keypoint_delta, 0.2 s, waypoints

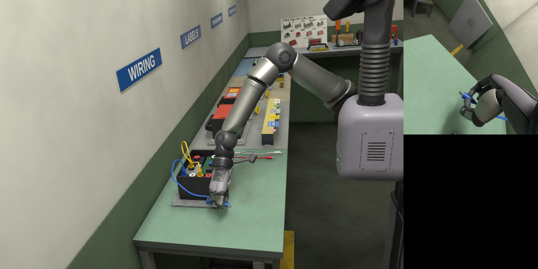R -7 623 863, -1 100 4, -40 3 -92, 1, tips 15 28 90, 16 46 92, 5 37 53, -9 36 47. Base. Camera 1523, -5 40 91, 99 12 0

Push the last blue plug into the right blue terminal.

R535471513446490524448490533t502520487i505481486m500500500r500500500
